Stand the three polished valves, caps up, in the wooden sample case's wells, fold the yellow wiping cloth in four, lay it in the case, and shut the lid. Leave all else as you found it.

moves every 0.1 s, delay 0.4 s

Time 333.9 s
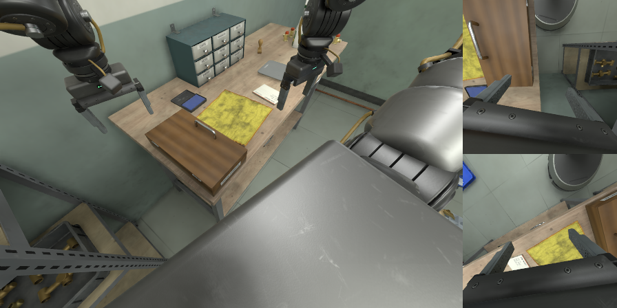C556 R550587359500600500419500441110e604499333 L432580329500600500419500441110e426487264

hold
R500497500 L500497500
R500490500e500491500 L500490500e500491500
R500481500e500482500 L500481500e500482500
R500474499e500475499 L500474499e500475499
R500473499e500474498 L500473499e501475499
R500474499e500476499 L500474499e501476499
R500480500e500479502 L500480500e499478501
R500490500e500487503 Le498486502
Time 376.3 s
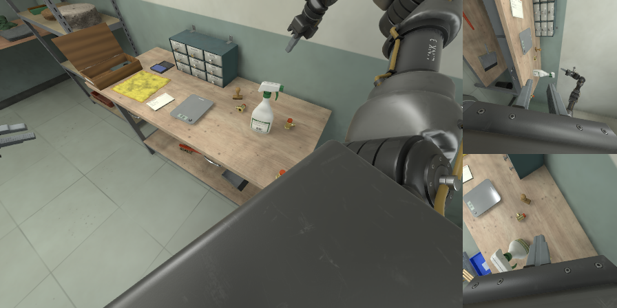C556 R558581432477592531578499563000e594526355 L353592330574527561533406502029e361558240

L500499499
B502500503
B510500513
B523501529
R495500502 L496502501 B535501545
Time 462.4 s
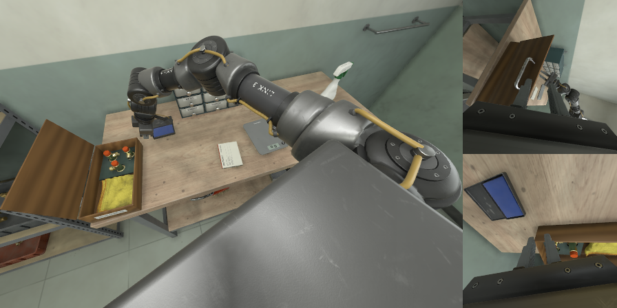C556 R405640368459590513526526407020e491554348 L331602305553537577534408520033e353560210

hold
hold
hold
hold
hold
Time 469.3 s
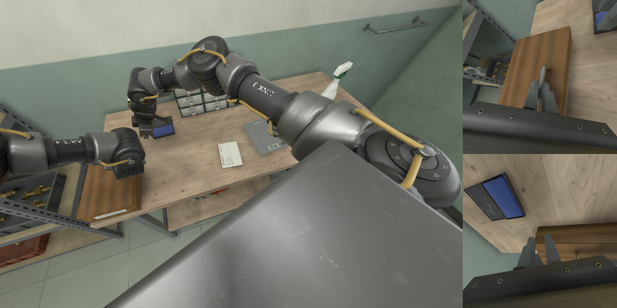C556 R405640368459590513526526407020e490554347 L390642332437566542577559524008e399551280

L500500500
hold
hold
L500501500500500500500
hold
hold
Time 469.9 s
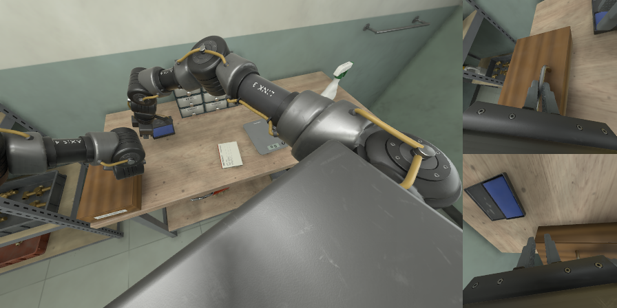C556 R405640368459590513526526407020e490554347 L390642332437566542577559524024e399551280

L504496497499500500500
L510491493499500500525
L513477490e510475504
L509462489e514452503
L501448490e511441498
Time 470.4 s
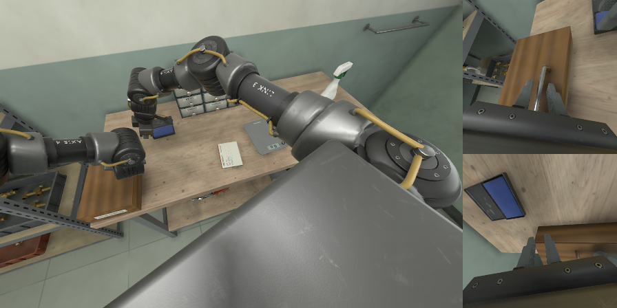C556 R405640368459590513526526407020e490554347 L390642332437566542577559524029e399551280

L494444491e501441489
L490451493e500447486
L490461496e501457487
L494477498e502474492
L498489499
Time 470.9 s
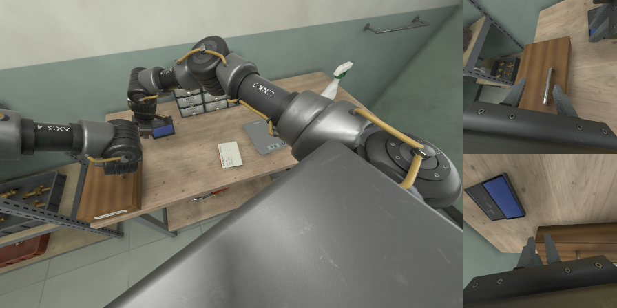C556 R405640368458590513526526407020e490554347 L393624328437566542577559523054e403532280

hold
hold
hold
hold
hold
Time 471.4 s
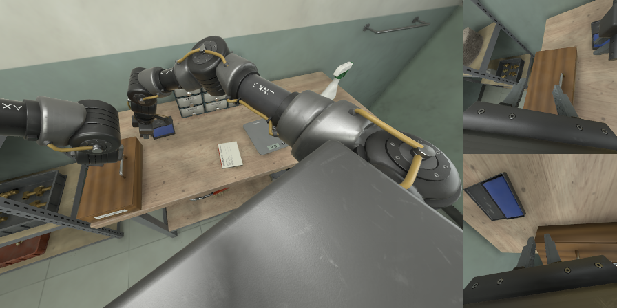C556 R405640368459590513526526407020e490554347 L391613326437566541577559523054e403520276

L500500500
hold
hold
hold
hold
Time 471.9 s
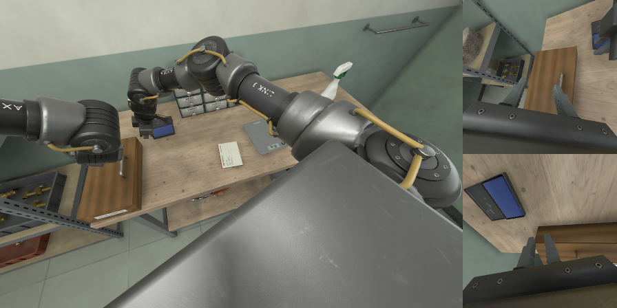C556 R405640368459590513526526407020e490554347 L391613327437566541577559523054e403520276

hold
hold
L500500500
hold
hold
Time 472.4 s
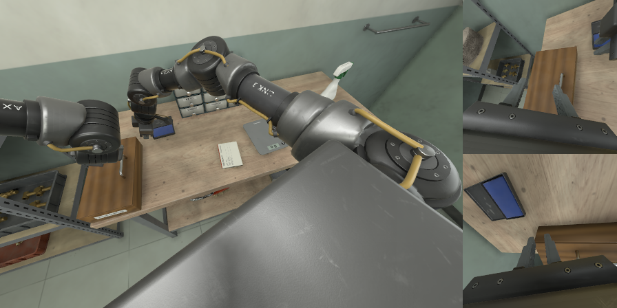C556 R405640368459590513526526407020e490554347 L390613327437566541577559523054e403520276

done
